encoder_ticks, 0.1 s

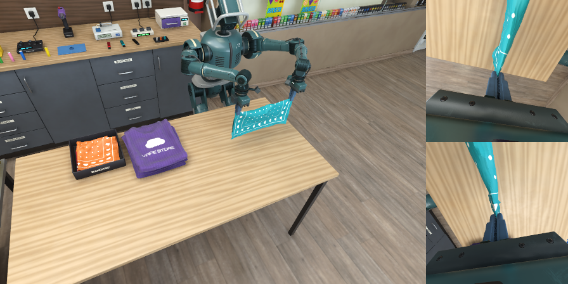R joints 110 25 -101 65 -73 96 -50, 564 -171 251, -1 -1 -100, 100 0 -1, 2. L joints 109 27 -99 66 105 -97 -52, 565 180 250, 0 0 -100, -100 1 0, 2. Torso joints 353. Base. Camera 1437 -784 1102, -61 34 -72, 43 90 6
3298,2336,903,2791,1218,3143,1474,2,3285,2354,927,2800,3244,947,1461,2,353,0,0,2048

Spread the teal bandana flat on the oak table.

3279,2333,898,2787,1207,3123,1469,0,3274,2349,907,2794,3244,974,1454,0,354,0,0,2048
